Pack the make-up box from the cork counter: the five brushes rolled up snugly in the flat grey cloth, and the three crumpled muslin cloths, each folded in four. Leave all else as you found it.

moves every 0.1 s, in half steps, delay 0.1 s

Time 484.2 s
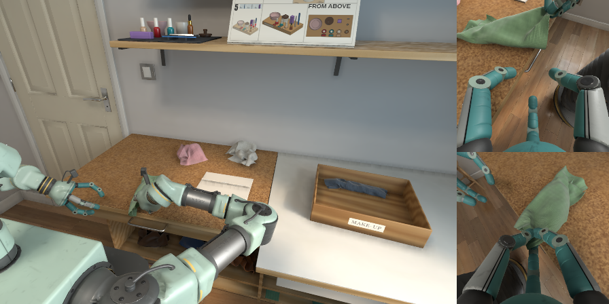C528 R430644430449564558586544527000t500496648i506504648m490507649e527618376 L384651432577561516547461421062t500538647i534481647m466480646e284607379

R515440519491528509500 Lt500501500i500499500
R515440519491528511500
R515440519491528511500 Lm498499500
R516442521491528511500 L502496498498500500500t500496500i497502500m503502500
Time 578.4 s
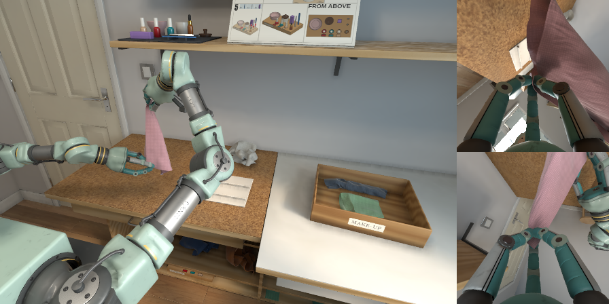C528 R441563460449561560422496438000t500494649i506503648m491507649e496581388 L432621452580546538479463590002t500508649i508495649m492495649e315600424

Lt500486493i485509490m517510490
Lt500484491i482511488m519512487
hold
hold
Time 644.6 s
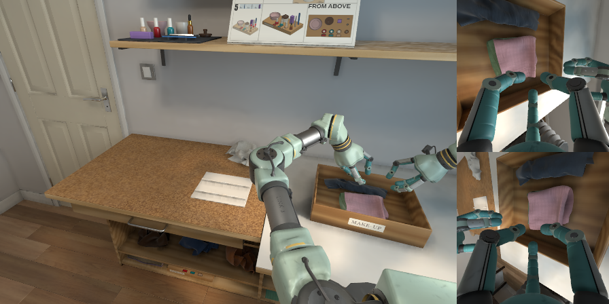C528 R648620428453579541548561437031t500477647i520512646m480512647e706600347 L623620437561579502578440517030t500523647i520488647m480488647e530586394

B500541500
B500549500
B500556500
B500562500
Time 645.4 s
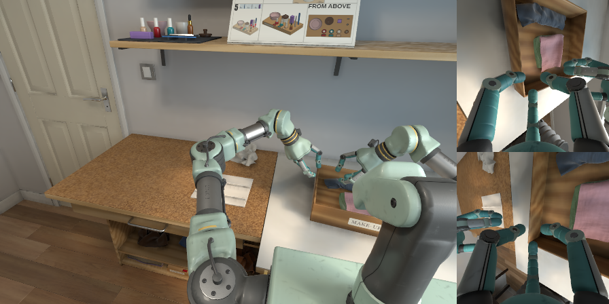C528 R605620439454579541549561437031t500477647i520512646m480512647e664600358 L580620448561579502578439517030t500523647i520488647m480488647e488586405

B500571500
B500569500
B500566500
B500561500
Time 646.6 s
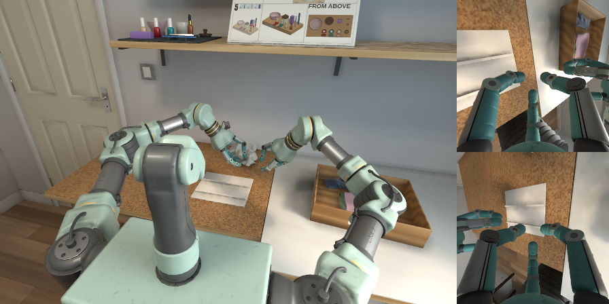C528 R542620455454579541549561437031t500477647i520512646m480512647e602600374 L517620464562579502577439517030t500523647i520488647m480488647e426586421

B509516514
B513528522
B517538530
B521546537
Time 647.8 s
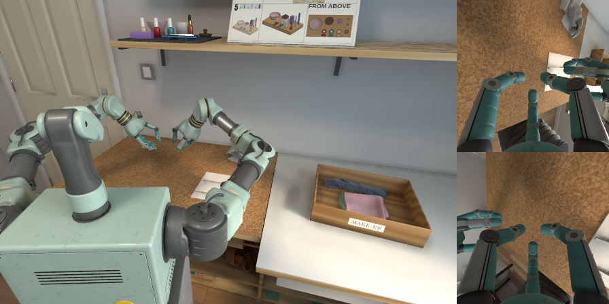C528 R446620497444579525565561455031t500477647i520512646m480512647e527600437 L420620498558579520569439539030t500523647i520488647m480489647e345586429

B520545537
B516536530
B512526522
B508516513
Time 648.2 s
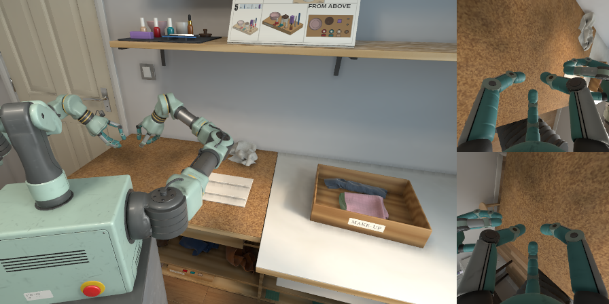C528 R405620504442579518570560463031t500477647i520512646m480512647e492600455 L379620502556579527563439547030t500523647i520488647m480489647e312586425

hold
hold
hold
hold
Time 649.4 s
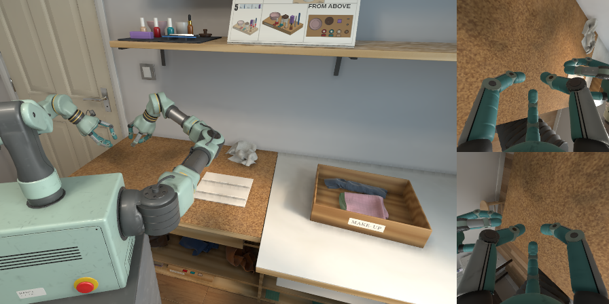C528 R404620505443580518572560464035t500474647i522512646m478513647e492598455 L375620502555579528563439548030t500523647i520488647m480489647e310586424

R591500521514502479500
R591502523514502477500
R589502523514502477500
R587506522514502479500
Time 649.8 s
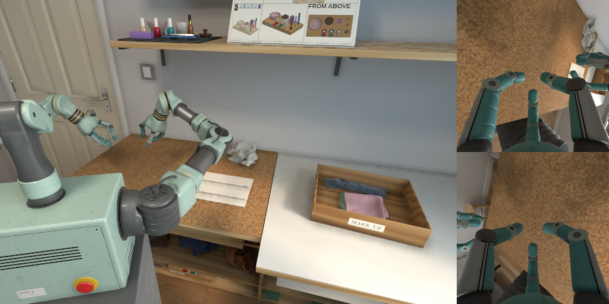C528 R420621510453585526578553468040t500472647i524514646m476514647e500594452 L375620502555579528563439548030t500523647i520488647m480489647e310586424

R587506522514502479500
R586508524514502479500
R584508524514502479500
R582510526514502477500
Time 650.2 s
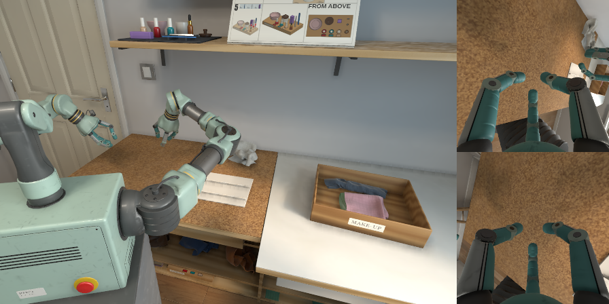C528 R435623515464587533584545471040t500472647i524514646m476514647e507592449 L375620502555579528563439548030t500523647i520488647m480489647e310586424

R580510526514502477500
R580510526514502477500
R578510526514502479500
R578512528514502479500
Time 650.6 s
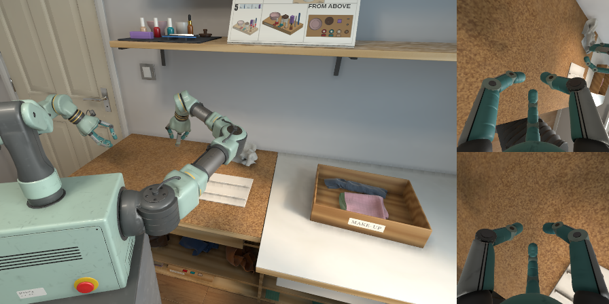C528 R450625520477588541590536474040t500472647i524514646m476514647e512591446 L375620502555579528563439548030t500523647i520488647m480489647e310586424

R578512528514502479500
R576514530511502481500
R574514530511502483500
R574516530511502483500
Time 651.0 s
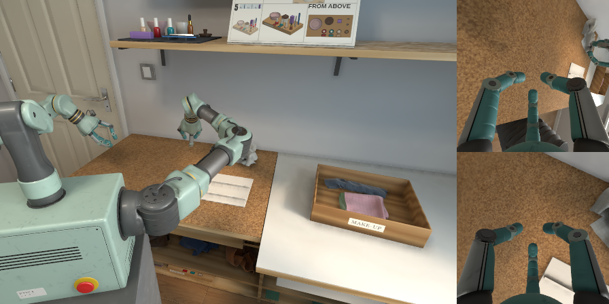C528 R462627525486587547593528475040t500472647i524514646m476514647e515591444 L375620502555579528563439548030t500523647i520488647m480489647e310586424

R574518530511502483500
R572520529511502483500
R570522531509502483500
R570524533509502483500
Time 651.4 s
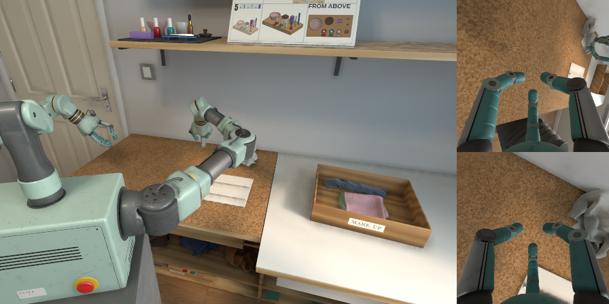C528 R476631531495585553595520476040t500472647i524514646m476514647e518593442 L375620502555579528563439548030t500523647i520488647m480489647e310586424

R570526533511502483500
R570528533511502483500
R568530533511502485500
R568530535511502485500
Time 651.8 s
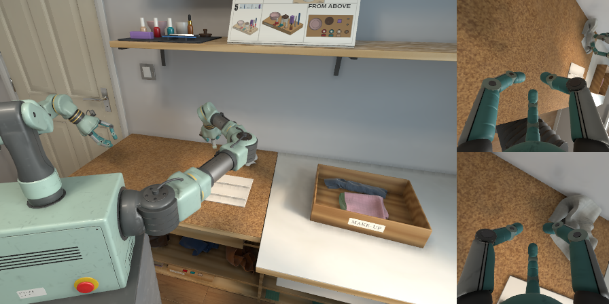C528 R488636537505582557596512475040t500472647i524514646m476514647e519596441 L375620502555579528563439548030t500523647i520488647m480489647e310586424

R566532535511500485500
R566532535511500483500
R560530533511502483500
R540520523
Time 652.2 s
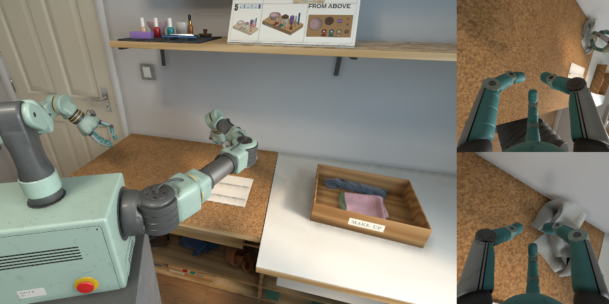C528 R501642544512577562597504476040t500472647i524514646m476514647e520600441 L375620502555579528563439548030t500523647i520488647m480489647e310586424

hold
hold
hold
R498496496
hold
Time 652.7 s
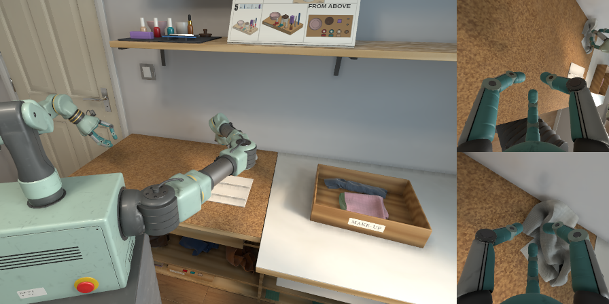C528 R506645547517574565597500475040t500472647i524514646m476514647e519602442 L375620502555579528563439548030t500523647i520488647m480489647e310586424

hold
hold
R496496496
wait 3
R504502506496502494500t500503500i498499500m502499500
R507508517495506490500t500504499i496498499m505497498
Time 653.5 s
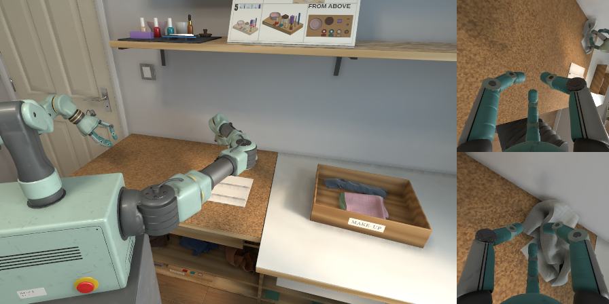C528 R506645547517575564597500474039t500473647i524514646m476514647e519602442 L375620502555579528563439548030t500523647i520488647m480489647e310586424

R510514523493510485500t500502500i498499500m502499500
R510516523493510485500
R511516519493510485500
R509516515493510485500
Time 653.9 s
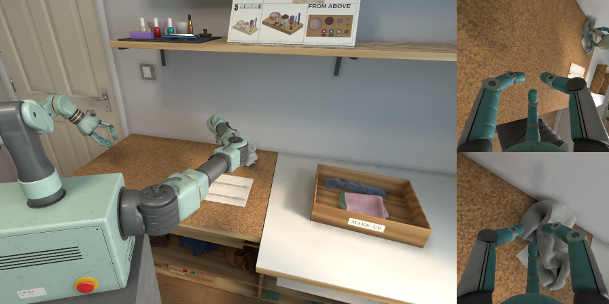C528 R508648551526576560595492470035t500475647i522513646m478513647e512602446 L375620502555579528563439548030t500523647i520488647m480489647e310586424

R505516510493512485500
R503514508493510485500
R502514506495508490500
R502514502
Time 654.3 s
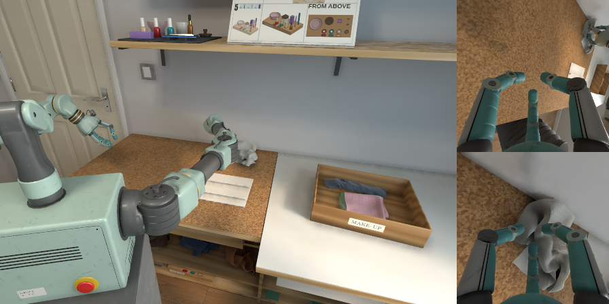C528 R510651554536576555592482465035t500475647i522513646m478513647e503603451 L375620502555579528563439548030t500523647i520488647m480489647e310586424

R502514500
R502512498
R500512498
R498512498
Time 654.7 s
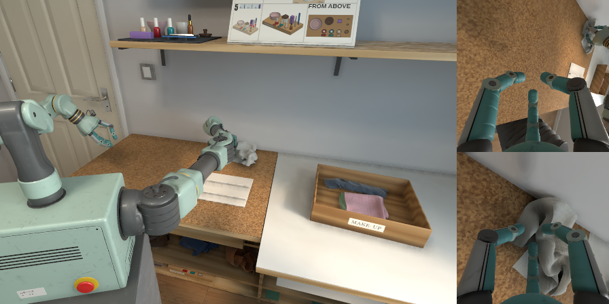C528 R511655554537576554591481464035t500475647i522513646m478513647e500604452 L375620502555579528563439548030t500523647i520488647m480489647e310586424

hold
hold
hold
hold
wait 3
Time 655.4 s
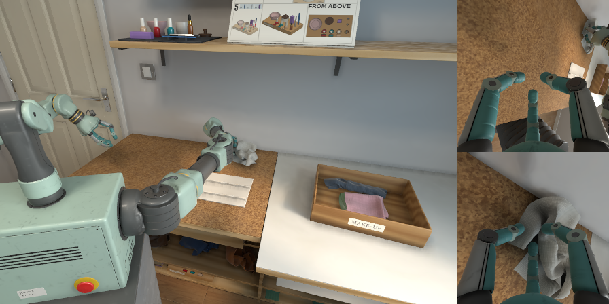C528 R511656555537575554591481464035t500475647i522513646m478513647e499605453 L375620502555579528563439548030t500523647i520488647m480489647e310586424

hold
R499496492t500502499i498499499m503498499
R499498492t500506498i494497498m507496497
R501500492t500501500i500500501m501499500
R501500492t500503499i497498499m504498499
R499500492t500501501i500500501m500500501
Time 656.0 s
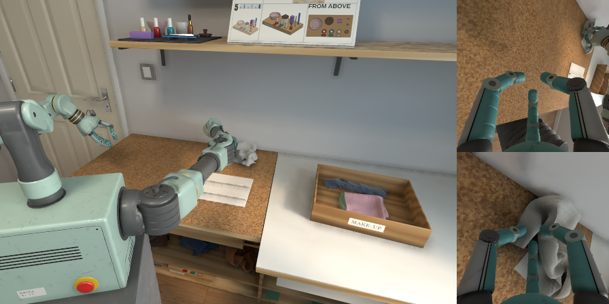C528 R511657554537575554591481464028t500478646i519511646m482511646e500606452 L375620502555579528563439548030t500523647i520488647m480489647e310586424

R499500492t500503501i497498501m503499501
R499500492t500503501m502499501
R499500492t500505500i496498500m503498500
Rt500505500i495497500m504497500
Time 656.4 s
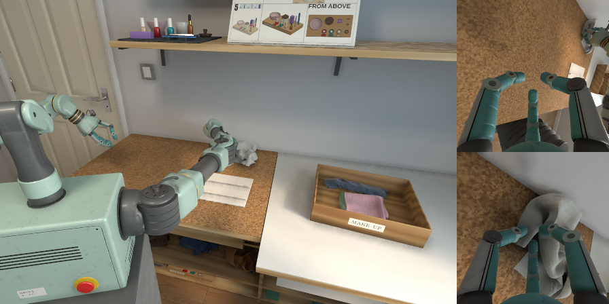C528 R511657554537575554591481464022t500481647i517510647m484510647e501606452 L375620502555579528563439548030t500523647i520488647m480489647e310586424

R496498494t500504499i495497498m505497498
R496498494t500507497i490494495m510494495
R496498494t500511494i486492492m514492492
R496498494t500509496m511494494
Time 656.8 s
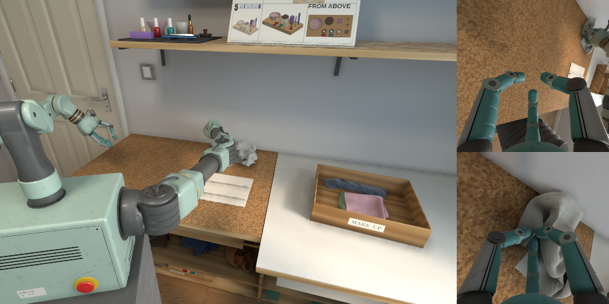C528 R510658553537575554591481464002t500490644i507504643m493504643e502606452 L375620502555579528563439548030t500523647i520488647m480489647e310586424

R496498494i494496496m507496496
hold
Ri495496497m507495496
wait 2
Rt500507497
hold
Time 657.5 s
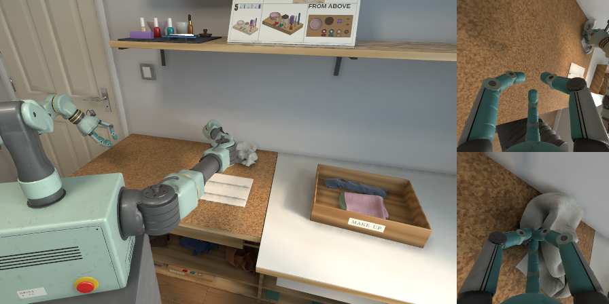C528 R510658553537575554591481464000t500490645i505503643m494504644e502606451 L375620502555579528563439548030t500523647i520488647m480489647e310586424

Ri494496497m508495496
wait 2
Rt500508496m508494495
hold
Lt500501500i501499500m499499500
R496488496500500502500 L493498491500498498500t500507500i506497500m494497500
R494476496 L485498481498494494500
R492464495500502502500 L478498474499490492500
R488460493500502502500 L476496470499488490500
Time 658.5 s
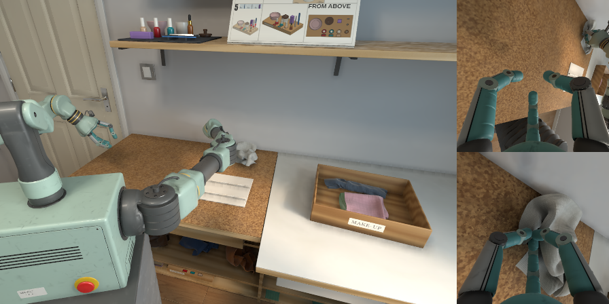C528 R510656553537576554591482463000t500490645i505503643m494505644e502604451 L373620500556578529560438550042t500530647i525486647m475486647e306587422

R482458493500502504500 L476498470499490490500
R481458493500502504500 L476498470499490490500
R479456492 L476498470499490490500
R477454492500502504500 L478496470499490490500
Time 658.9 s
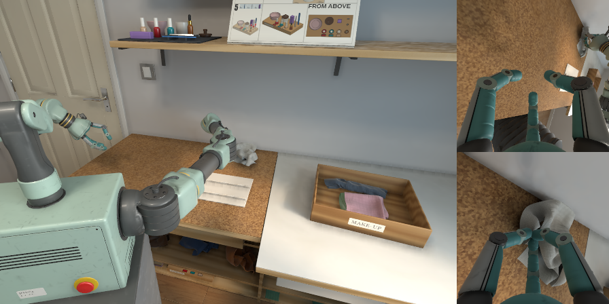C528 R507650552536577553591483462000t500490645i505503643m494505644e502602451 L370620496558575532554435554044t500530647i526485647m474485647e301589419

R473452490500504506500 L478496468499490490500
R469448488499508512500 L478498468499490490500
R461446483499510514500 L478498470499488490500
R453442480499512516500 L476498470499488490500
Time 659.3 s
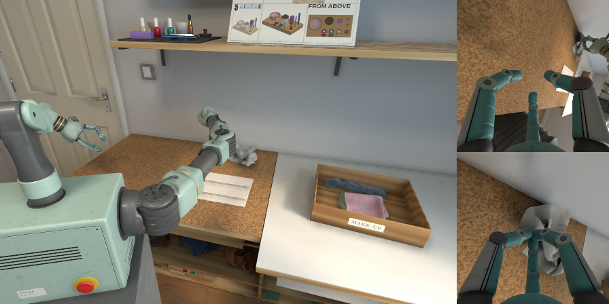C528 R502641551533579551590489459000t500490645i505503643m494505644e501595452 L366620491561571535545432558044t500530647i526485647m474485647e293592412

R445440478499512516500 L476498470499490490500
R442438476499512516500 L478498470499490490500
R438440473499510516500 L478498470499490490500
R434442471497510516500 L478496472499490490500
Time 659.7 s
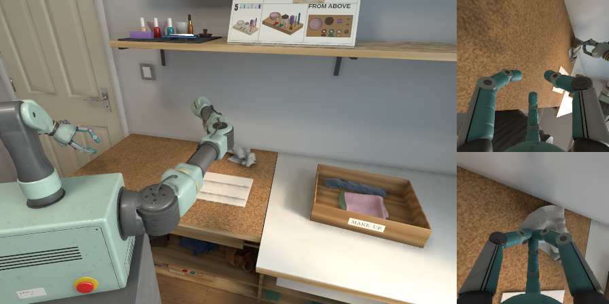C528 R493632547530582549588496453000t500490645i505503643m494505644e500591452 L362620487562568539538431561044t500530647i526485647m474485647e288594407

R432446469497512518500 L478498470499490490500
R432450469499512518500 L478498470499490490500
R434456467499512518500 L478498470499490492500
R434462467499512518500 L478496470499490492500
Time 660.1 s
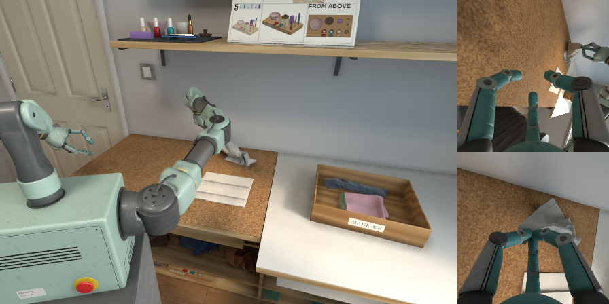C528 R480622542524586546584505447000t500490645i505503643m494505644e497583452 L358620482564564542529429564044t500530647i526485647m474485647e282596399

R433466463497514520500e480486503 L480496472499490490500
R431468461497514520500e480492504 L480498470497490490500
R427472458499514520500 L478498470497488490500
R427474456499514520500 L478498470499488490500
